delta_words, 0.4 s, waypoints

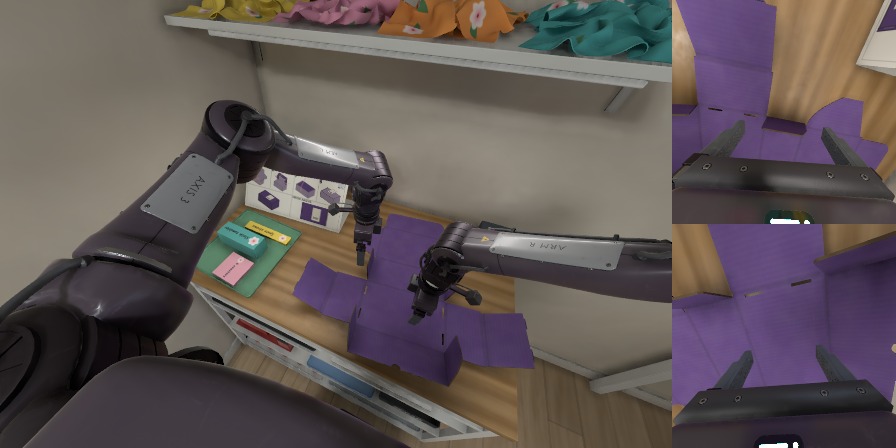R 219 646 293, -2 100 5, -42 3 -91, 90. L 82 604 458, 2 100 -3, 21 3 98, 110. Base. Camera 724, 0 74 67, 100 0 0

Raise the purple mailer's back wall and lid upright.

R left 4 down 15 near 3 tipnear 3 ccw 6 tipright 1 L left 2 up 2 away 11 tipnear 2 cw 6 tipleft 3 B500500500
